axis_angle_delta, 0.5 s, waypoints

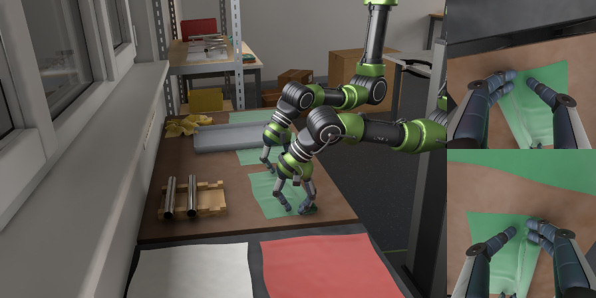R 469 0 819, 0 0 -100, -96 -27 0, 16, tips 0 -17 145, 12 15 147, -12 17 146. L 468 234 820, 0 0 -100, 97 -25 0, 17, tips 0 17 145, 12 -15 147, -12 -19 147. Base. Camera 669 1107 1370, -3 -92 -39, -100 6 -7

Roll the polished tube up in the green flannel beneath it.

right position: 0.4 -0.2 0.4; rotation: 0.12 -0.03 0.99 0.5; gripper: 1.7; thumb: 0.0 0.0 0.0; index: 0.0 0.1 0.0; middle: 0.0 0.2 0.0
left position: 0.4 0.2 0.4; rotation: 0.05 -0.02 -1.00 0.9; gripper: 1.8; thumb: 0.0 0.0 0.0; index: 0.0 -0.1 0.0; middle: 0.0 -0.1 0.0
base: 0.0 0.0 0.0
